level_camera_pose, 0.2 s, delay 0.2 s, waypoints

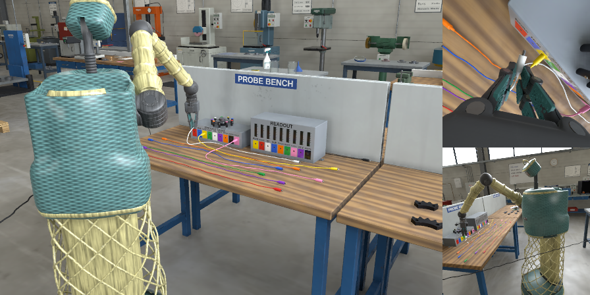R -181 654 2378, 1 100 7, 99 0 -15, 13. Base. Camera 774, -1 32 95, 100 2 0
R455664845501600507599500485013 B500500500

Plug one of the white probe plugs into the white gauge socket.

R470666835504600506589500455007 B500500501
